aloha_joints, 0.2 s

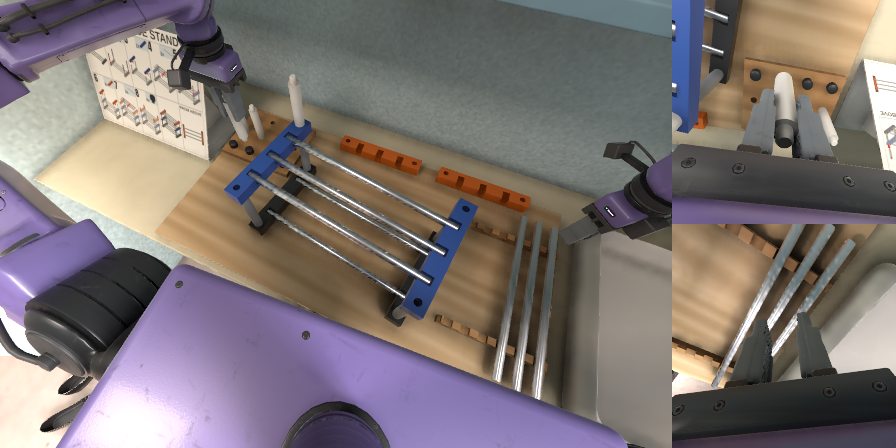R joints 151 57 21 111 90 83 -29, 460 -341 174, -1 0 -100, 59 -81 -1, 27. L joints 149 68 36 105 -38 -106 55, 467 385 236, 1 0 -100, 9 100 0, 21. Torso joints 739. Base. Head 20 64. Camera 108 22 634, 41 15 -90, 34 -94 0
[2.600, 1.193, 0.625, 1.830, -0.663, -1.854, 0.963, 0.22, 2.636, 0.999, 0.372, 1.939, 1.570, 1.453, -0.508, 0.29, 0.739, 0.000, 0.000, 0.000, 0.349, 1.115]

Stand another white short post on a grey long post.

[2.749, 1.238, 0.651, 1.995, -0.513, -2.027, 1.183, 0.00, 2.635, 0.998, 0.372, 1.938, 1.570, 1.453, -0.508, 0.29, 0.739, 0.000, 0.000, 0.000, 0.349, 1.115]
